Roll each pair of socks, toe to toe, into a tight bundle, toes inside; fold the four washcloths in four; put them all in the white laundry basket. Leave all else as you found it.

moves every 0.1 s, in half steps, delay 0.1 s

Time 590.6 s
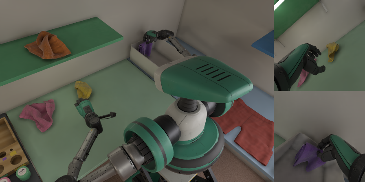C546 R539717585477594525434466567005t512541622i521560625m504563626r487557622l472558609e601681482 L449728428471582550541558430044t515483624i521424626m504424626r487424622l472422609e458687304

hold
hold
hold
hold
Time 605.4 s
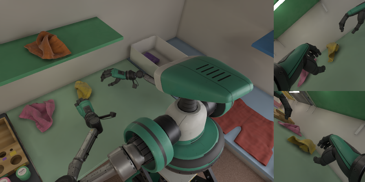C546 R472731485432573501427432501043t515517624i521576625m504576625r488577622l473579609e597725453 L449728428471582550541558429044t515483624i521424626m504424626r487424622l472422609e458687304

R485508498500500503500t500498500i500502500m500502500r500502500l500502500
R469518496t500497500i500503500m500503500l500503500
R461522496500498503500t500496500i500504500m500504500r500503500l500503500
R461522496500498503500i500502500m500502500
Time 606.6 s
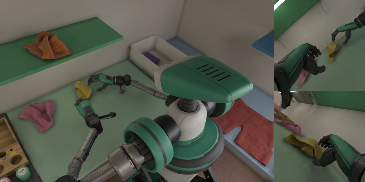C546 R451742484427569499431427499060t515509624i521585625m504585625r488585622l472588609e576723447 L449728428471582550541558430044t515483624i521424626m504424626r487424622l472422609e458687304

R472506502
R476500501
R479500501
R477498499e477482505
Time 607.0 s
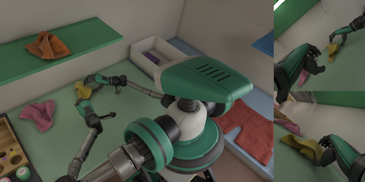C546 R445743484427568500432427500064t515507624i521586625m504586625r488587622l472589609e569720446 L449728428471582550541558430044t515483624i521424626m504424626r487424622l472422609e458687304

R479498501e480480508
R479498501e479478506
R479500501e476478503
R479500501e474478502
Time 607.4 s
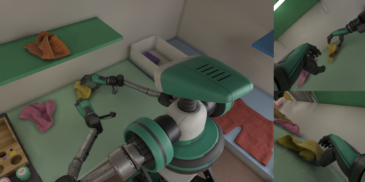C546 R440743484427568499432427500064t515507624i521586625m504586625r488587622l472589609e564716446 L449728428471582550541558430044t515483624i521424626m504424626r487424622l472422609e458687304

Re484486501
hold
R501500501
hold
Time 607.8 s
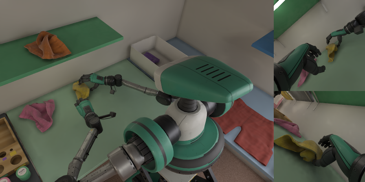C546 R438743484427568500432427500064t515507624i521586625m504586625r488587622l472589609e561712447 L448728428471582550541558430044t515483624i521424626m504424626r487424622l472422609e458687304

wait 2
R501498499t500501500m500499500l500499500
R510496496
R519494491i500499500r500498500
R520494487r500499500e538524508
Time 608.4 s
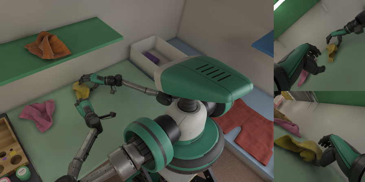C546 R438742484427568500432427500063t515508624i521586625m504586625r488587622l472588609e562713447 L449728428471582550541558430044t515483624i521424626m504424626r487424622l472422609e458687304

R520492484r500498500l500499500e536522510
R514492476t501505500i500498500m500499500r500495500l500494500e532520505
R507494466t500502500m500498500r500499500l500499500e528518501
R504494461500502500500t501505500i500497500r500495500l500496500e525514501
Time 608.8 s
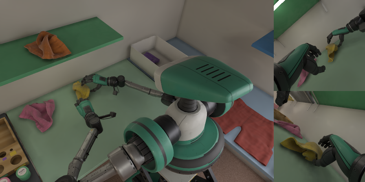C546 R442741480427568500432427500061t515509624i521585625m504586625r488584622l472586610e570718448 L449728428471582550541558430044t515483624i521424626m504424626r487424622l472422609e458687304

R506494462500504500500t500499500i500499500m501500500r500501500l500501500e527512502
R506492462t500499500m500499500l500501500e525506507
R504494463500502500500t500499500r500502500
R497494470500504500500
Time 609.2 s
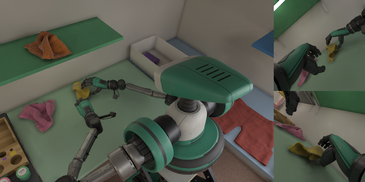C546 R443740472427568501432427501058t515511624i521583625m504584625r488583622l472585610e575721449 L449728428471582550541558430044t515483624i521424626m504424626r487424622l472422609e458687304

R488496476499504501500l500499500
R485496478500504500500i500499500m500499500
R484494480500504500500
R486496488
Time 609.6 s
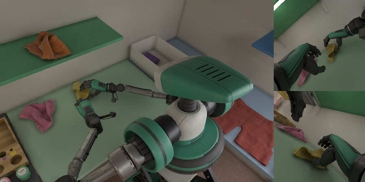C546 R442739467427568504432427503057t515511624i521583625m504583625r488583622l472585610e576721450 L449728428471582550541558430044t515483624i521424626m504424626r487424622l472422609e458687304

R486498497500502500500e486494500
R484498501
R484498501
R484498501
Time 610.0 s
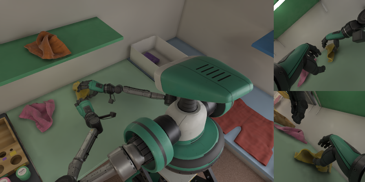C546 R438738465427568505432427504057t515511624i521582625m504583625r488583622l472585610e573720449 L449728428471582550541558430044t515483624i521424626m504424626r487424622l472422609e458687304

R486500502
hold
hold
hold
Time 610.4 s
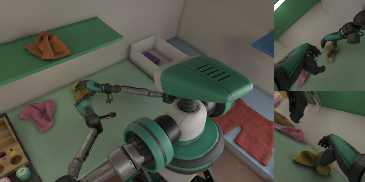C546 R436738465427568505432426504057t515511624i521582625m504583625r488583622l472585610e570717450 L449728428471582550541558430044t515483624i521424626m504424626r487424622l472422609e458687304

R497494503499498499500
R493490507
R491488511500498497500
R493490510500498497500
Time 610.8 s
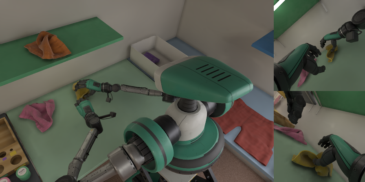C546 R435737466427568504432427504057t515511624i521582625m504583625r488583622l472585610e569716451 L449728428471582550541558430044t515483624i521424626m504424626r487424622l472422609e458687304

R495488510
R497490511500498500500
R500488514e496492504
R500490514500498503500e497496503
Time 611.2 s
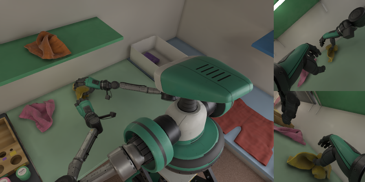C546 R434735468428569503431428503057t515511624i521582625m504583625r488583622l472585610e567713452 L449728428471582550541558430044t515483624i521424626m504424626r487424622l472422609e458687304

R501492516e496500498
R502492514500498503500e496502493
R501490516e495502491
R501496516500498503500t500501500r500498500l500499500e493502493
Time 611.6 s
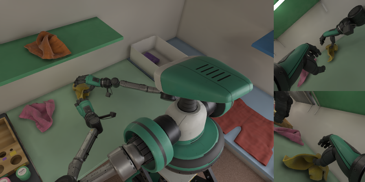C546 R434733472427568502432427502057t515511624i521582625m504583625r488583622l472585610e566713452 L449728428471582550541558430044t515483624i521424626m504424626r487424622l472422609e458687304

R502498517m500499500r500499500l501500500e493502493
R502496517500498503500m501500500r500498500l500499500e493500493
R502498517t500501500i500499500m500499500r500500499l500500499
R502498517501498501500r500499500l500499500
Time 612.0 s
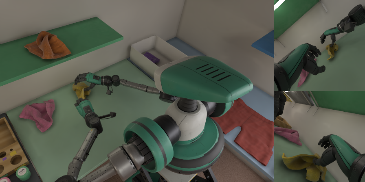C546 R434733475426567501433426501056t515511624i521582625m504582625r488582622l473584610e565713450 L448728428471582550541558430044t515483624i521424626m504424626r487424622l472422609e458687304

R501496518503498503500t500505500i500497500m500498500r500495500l500495500
R502498517500496503500t500501500i500499500m500499500r500499500l500499500
R504500516500498503500r500501500l500501500
R502500517t500499500r500502500
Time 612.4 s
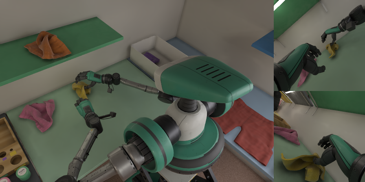C546 R434732478425566499434425500051t515514624i521580625m504581625r488579621l472580609e563712449 L449728428471582550541558430044t515483624i521424626m504424626r487424622l472422609e458687304

R501502516l500501500e494490505
R501502516t500501500r500498500l500498500e494488508
R502504517499500501500i500499500m500499500r500499500l500499500e494490505
R502502517500500503500m499500500r500499500l500499500e493490504
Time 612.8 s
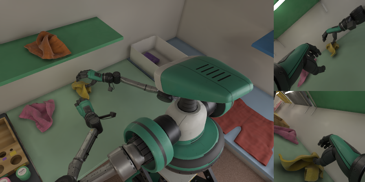C546 R434733482424565500435424500052t515513624i521580625m504581625r488580621l472582609e562711450 L449728428471582550541558430044t515483624i521424626m504424626r487424622l472422609e458687304

R501502518t500505500i500497500m500499500r500495500l500495500e491488503
R501502516t500501500i500499500m500499500r500501500l501500500e491488503
R500500508r500501500l500501500e494492503
Ri500501500e499496501
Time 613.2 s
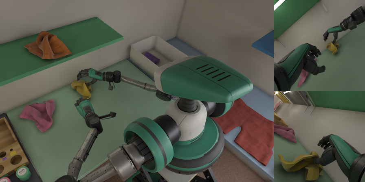C546 R435734486423564499436423500048t516516625i521578625m504580625r488577622l472579609e560708451 L449728428471582550541558430044t515483624i521424626m504424626r487424622l472422609e458687304

hold
hold
R501502501500500497500t500502500i500497500m500497500r500498500l500498500
R501504501499500493500t500504500i500498500m500499500r500494500l500495500
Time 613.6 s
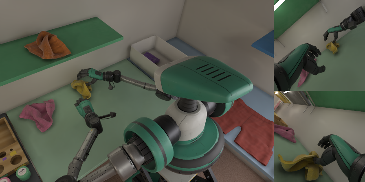C546 R435734486424565499435424500049t515515624i521579625m504580625r488579622l472581609e559708451 L449728428471582550541558430044t515483624i521424626m504424626r487424622l472422609e458687304

R503504500500500492500t499502500m500498500r500498500l500499500
R501504499500500492500t499505500i500495500m500495500r500495500l500496500
R501506499499500490500r500496500l500496500
R500504500500500489500t500504500i500495500m500495500r500495500
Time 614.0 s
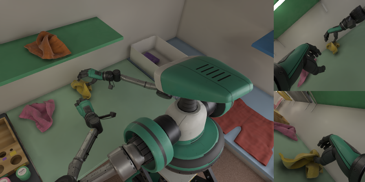C546 R435735486428569499431428500040t515519625i521575625m504575625r488574622l472577609e560707453 L449728428471582550541558430044t515483624i521424626m504424626r487424622l472422609e458687304

R500504500502500490500t500504500i500495500m500495500r500495500l500495500
R500504500500500492500t500504500i500495500m500495500r500495500l500495500
R501504499499500490500t500504500i500495500m500495500l500495500
R503504500499500490500t500504500i500495500m500495500r500496500l500495500
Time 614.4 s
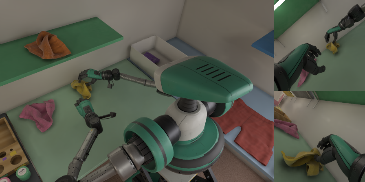C546 R435736486433574500426433500029t515524625i521569625m504569625r488568622l472571609e560705455 L449728428471582550541558430044t515483624i521424626m504424626r487424622l472422609e458687304

R501502501500500492500t500505500i500496500m500496500r500497500
R501504499500500492500t500503499i500498499m500499499r500494500l500494500
R501504499499500490500t500509498i500495499m500498499r500494500l500494500
R500502500500500489500t499504500i500496500m500495500r500496500
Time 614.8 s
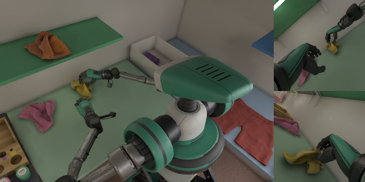C546 R436737486438579500421438500020t516529624i521564625m504565625r488563622l472565609e561702457 L449728428471582550541558430044t515483624i521424626m504424626r487424622l472422609e458687304

R501504501502500490500t499502501i500498501m500497501
R503502500500500492500t500501501i500497501m500496501r500497500l500497500
R503502500t500503500i500496500m500495500
R503500500500500497500t500505499i500497499m500498499r500495500l500496500
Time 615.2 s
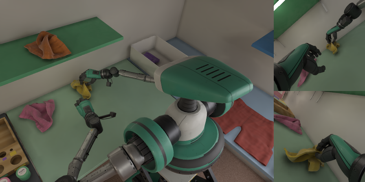C546 R436738486444583500417444500011t515534624i521560626m504560626r488559622l472560609e560699458 L449728428471582550541558430044t515483624i521424626m504424626r487424622l472422609e458687304

R504502499500500497500t501511497i500494498m500497499r500495500l501496500
R503500500500500497500t501516494i500492497m500496498l501496500
hold
hold
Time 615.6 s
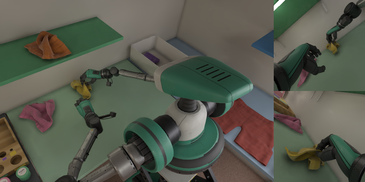C546 R437738486445584500416445500001t516540623i521556625m504557624r488553622l473556609e561699459 L449728428471582550541558430044t515483624i521424626m504424626r487424622l472422609e458687304

R501500499
hold
Rt501512495
Ri499492497r500499500
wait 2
R509484497500502497500
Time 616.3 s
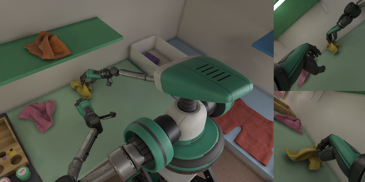C546 R437738486445584500416445500001t516540623i521556625m504556624r488553622l473555609e561699459 L449728428471582550541558430044t515483624i521424626m504424626r487424622l472422609e458687304

R517468495500504497500e537474542
R523462495500506497500e541462550
R524464494499506496500e537460542
R523466492499506496500
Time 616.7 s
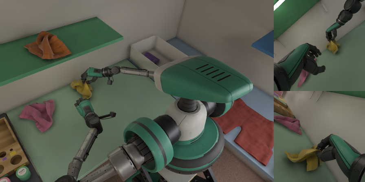C546 R440733486446584502416446502001t516540623i521556625m504556624r488552622l473555609e567694466 L449728428471582550541558430044t515483624i521424626m504424626r487424622l472422609e458687304

R526464492499506496500
R533464491497508494500
R536464491497510494500
R539464491499512496500
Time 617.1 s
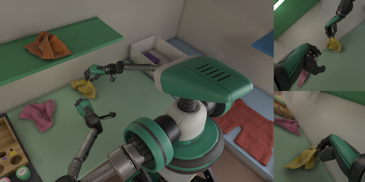C546 R446726484449586504414449506001t516540623i521556625m504556624r488552622l473555609e574687473 L448728428471582550541558430044t515483624i521424626m504424626r487424622l472422609e458687304

R541464492499512496500
R541464492499512496500
R541464492497512494500
R543464493497512494500
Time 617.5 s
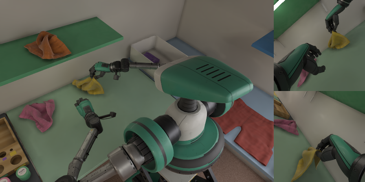C546 R454718483452588508414452514001t516540623i521556624m504556624r488552622l473555609e583688477 L449728428471582550541558430044t515483624i521424626m504424626r487424622l472422609e458687304

R543464493499512496500
R543464490500512494500
R541464492500512494500
R541464492499512496500
